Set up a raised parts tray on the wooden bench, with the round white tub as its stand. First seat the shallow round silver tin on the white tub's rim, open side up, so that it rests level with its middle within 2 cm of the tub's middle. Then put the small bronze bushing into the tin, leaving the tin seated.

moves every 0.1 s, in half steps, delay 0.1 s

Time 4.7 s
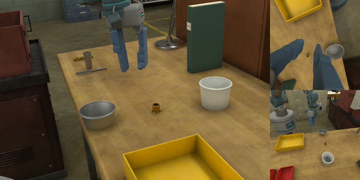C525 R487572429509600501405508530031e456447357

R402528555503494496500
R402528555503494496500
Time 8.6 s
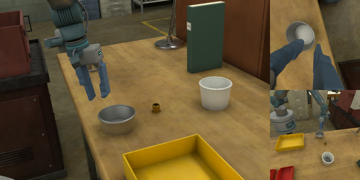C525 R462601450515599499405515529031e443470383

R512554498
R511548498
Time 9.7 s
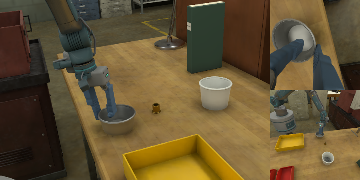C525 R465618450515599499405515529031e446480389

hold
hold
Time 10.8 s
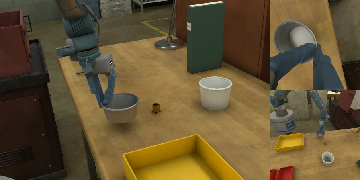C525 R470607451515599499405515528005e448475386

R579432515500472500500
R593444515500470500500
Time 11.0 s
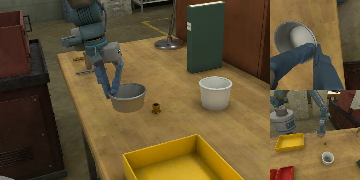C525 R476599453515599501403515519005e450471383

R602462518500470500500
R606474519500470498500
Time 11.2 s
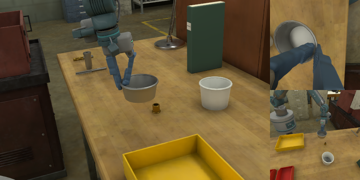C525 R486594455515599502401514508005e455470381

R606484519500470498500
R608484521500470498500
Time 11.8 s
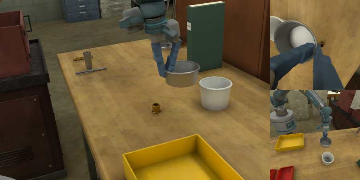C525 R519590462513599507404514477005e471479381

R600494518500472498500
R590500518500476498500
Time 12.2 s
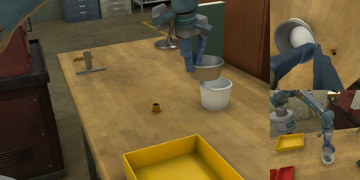C525 R539590466512599508410514459005e482492382

R538514506
R522518501
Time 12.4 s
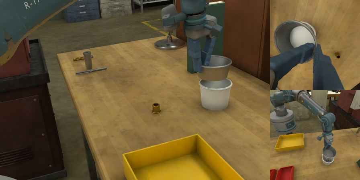C525 R545592467512599509410514459005e486500383

hold
R500502498
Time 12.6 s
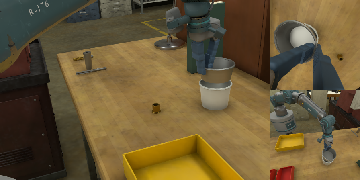C525 R547594467512599509410515459005e488504383

hold
hold
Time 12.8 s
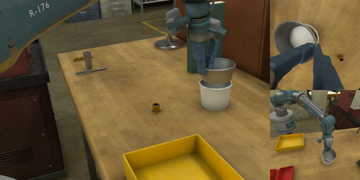C525 R547594467512599509410515459005e488505383

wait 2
R494496499
R492496499
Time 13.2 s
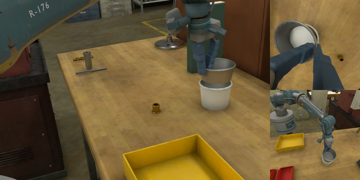C525 R547594467512599509410515459005e488505383

hold
hold
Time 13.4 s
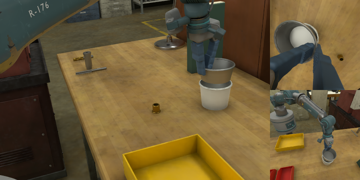C525 R546594467512599509410515459005e487505384

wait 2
R497502495
R497506495
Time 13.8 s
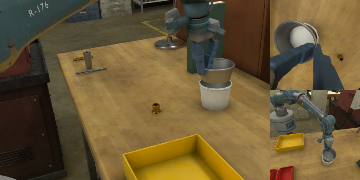C525 R546594467512599509410515459005e487505384

R497508495
R499508496
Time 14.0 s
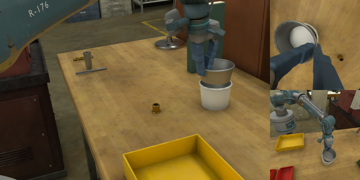C525 R546595467512599509410515459005e487505384

R499508496
R496506497
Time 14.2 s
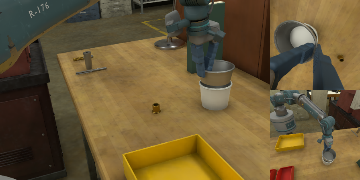C525 R546596467512599509410515459005e488505384

R496506497
R496506497
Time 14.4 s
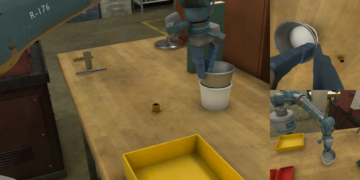C525 R546597467512599509410515459005e488506384

R498508498
R496496497
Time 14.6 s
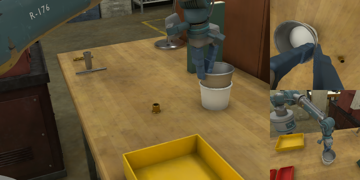C525 R546598467512599509410515459005e488506384

hold
hold
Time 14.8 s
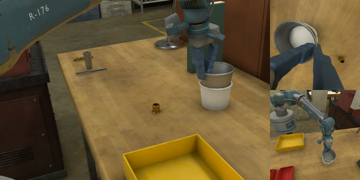C525 R546598467513599509410515459005e488506384

hold
hold
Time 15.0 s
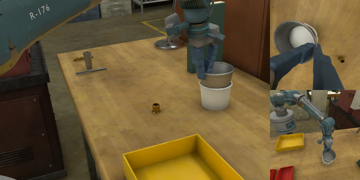C525 R546598467512599509410515459005e488506384

hold
R499498496500500500536
hold
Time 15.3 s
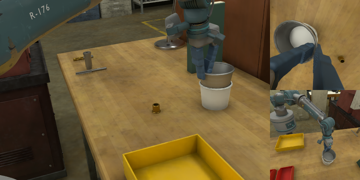C525 R546598467512599509410515459005e488506384

hold
R496496497
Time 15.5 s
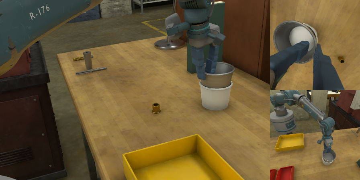C525 R546598467512599509410515459030e488506384

hold
hold
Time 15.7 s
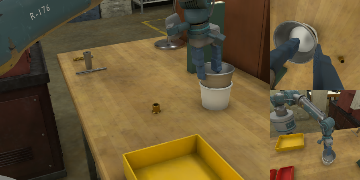C525 R546598467512599509410515459042e488506384

R496492497
R493474495
R485452490
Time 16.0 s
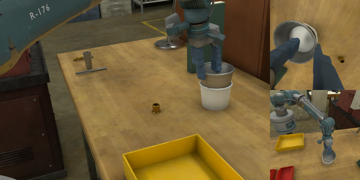C525 R546598467512599509410515459042e488506384

R476432486502502502500
R466422482505508505500
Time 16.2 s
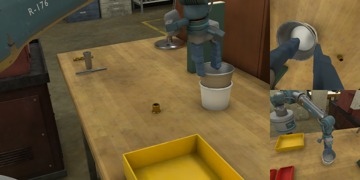C525 R545594467512599509410515459042e487502383

R438434480511516508500
R409454475515522510500
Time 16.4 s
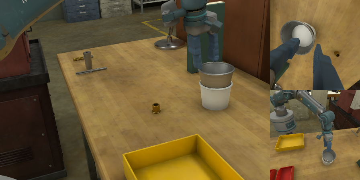C525 R542586465511599511409515461042e485493381

R389478474514526512500
R384494475514528512500
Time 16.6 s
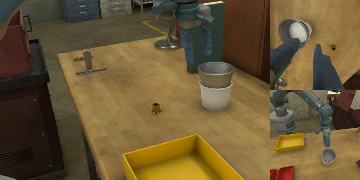C525 R534581463509598515406513469042e481481377

R387522482516526513500
R399544488516526513500
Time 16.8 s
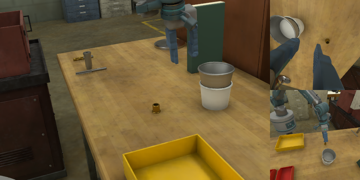C525 R522581461507598520403511479042e475472374

R422572496516526515500
R447586504516524515500
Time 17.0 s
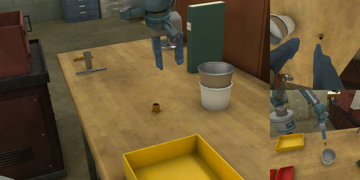C525 R512585460505597525401508488042e471468373

R470588507512520512500
R484576510511516508500
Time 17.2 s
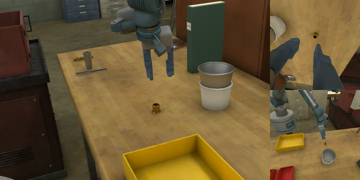C525 R506594460503595530400504498042e471470375

R493560507
R497544504
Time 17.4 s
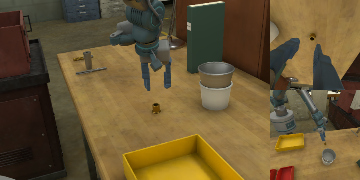C525 R504602461502594533400501504042e472474377

R499520504
R498506500
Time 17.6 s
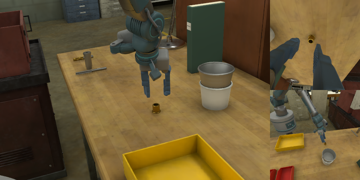C525 R504607462502594534400500505042e472477379

hold
hold
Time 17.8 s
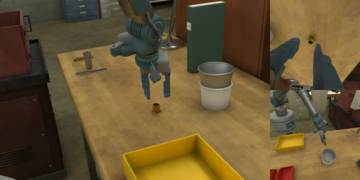C525 R504608462502594534400500505042e473478380

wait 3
R502498498
hold
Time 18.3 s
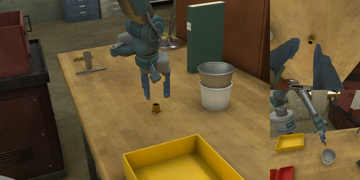C525 R504608462502594534400500505042e473478380

hold
hold
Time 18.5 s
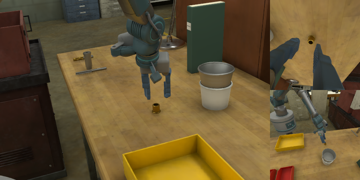C525 R504608462502594534400500505042e473478380

R499518506
R498538512
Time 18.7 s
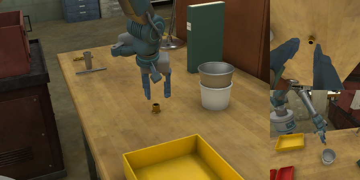C525 R504608462502594534400500505042e473478380

R499552518
R499546518
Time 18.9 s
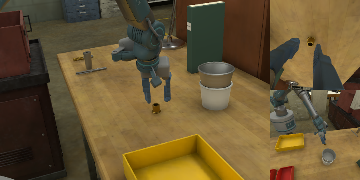C525 R504614464502594534400500505042e473482382

R500536514
R499524508
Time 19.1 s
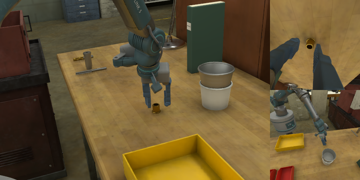C525 R504619466502594534400500505042e474486384

R500510502
R500502500
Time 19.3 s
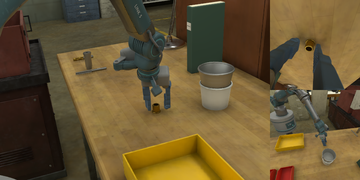C525 R504621467502594534400500505042e474489385

hold
hold
R500496498500500500460
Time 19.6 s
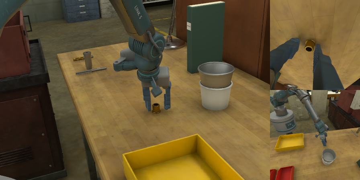C525 R504621467502594534400500505042e474490385

R500496498500500500460
R498496498500500500460
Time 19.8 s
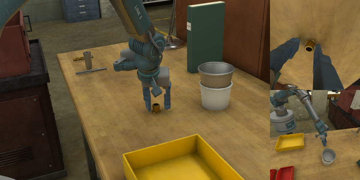C525 R504621467502594534400500505042e474490385

R498498498
R498498498500500500476
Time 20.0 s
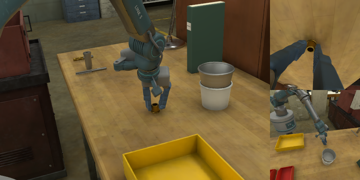C525 R504621467502594534400500505024e474490385

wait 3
R500480498
R500462498
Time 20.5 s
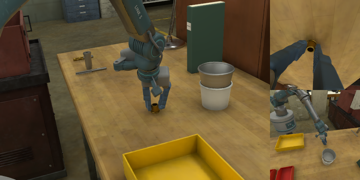C525 R504621467502594534400500505024e474490385

R502442498500502500500
R501430496500504500500
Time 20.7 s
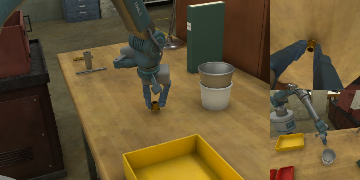C525 R504618467502594534400500505024e474488384

R503416496500512500500
R506404499500520500500
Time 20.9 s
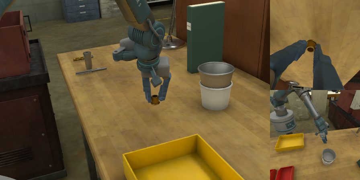C525 R505612467502594534400500506024e473483383

R516396501500524500500
R532398503500524500500
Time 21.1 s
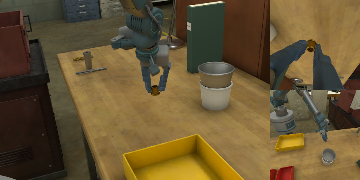C525 R505602467504594534401500513024e471477380

R554410507500526500500
R575428512498526500500
